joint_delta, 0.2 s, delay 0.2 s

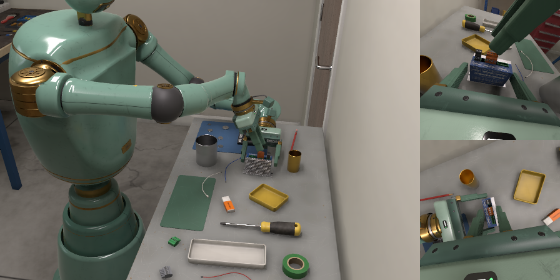R joints 95 -9 -100 67 92 -87 -77, 557 107 108, 42 2 -91, 6 -100 0, 27. L joints 42 23 -25 65 -107 90 -110, 555 123 39, 8 -92 -38, -100 -8 0, 94. Torso joints 327. Base. Camera 761 -1002 801, -27 81 -52, 95 31 0

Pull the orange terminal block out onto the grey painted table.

R493497498490492508493500 L496480512496477500501500 B500500500
